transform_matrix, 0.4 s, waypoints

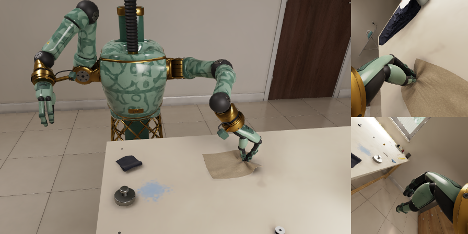R 400 -240 122, 34 2 -94, 94 9 34, 25, tips 11 4 105, 17 36 99, 3 46 105. L 494 317 16, -2 0 -100, -12 -99 0, 0, tips 11 -34 105, 18 -40 105, 4 -39 106. Camera 1127 -3 505, -87 14 -47, 15 99 2
right matrix: -0.093 0.935 0.342 0.400 0.996 0.090 0.024 -0.240 -0.008 0.343 -0.939 0.122; gripper: 0.025; thumb: 0.011 0.004 0.105; index: 0.017 0.036 0.099; middle: 0.003 0.046 0.105
left matrix: 0.992 -0.122 -0.025 0.494 -0.122 -0.993 -0.001 0.317 -0.025 0.004 -1.000 0.016; gripper: 0.000; thumb: 0.011 -0.034 0.105; index: 0.018 -0.040 0.105; middle: 0.004 -0.039 0.106

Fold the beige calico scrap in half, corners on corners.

right matrix: -0.093 0.935 0.343 0.399 0.996 0.090 0.025 -0.240 -0.007 0.344 -0.939 0.122; index: 0.017 0.037 0.099
left matrix: 0.992 -0.121 -0.023 0.493 -0.121 -0.993 0.000 0.317 -0.023 0.003 -1.000 0.033; thumb: 0.016 -0.057 0.094; index: 0.016 -0.027 0.098; middle: 0.004 -0.030 0.101
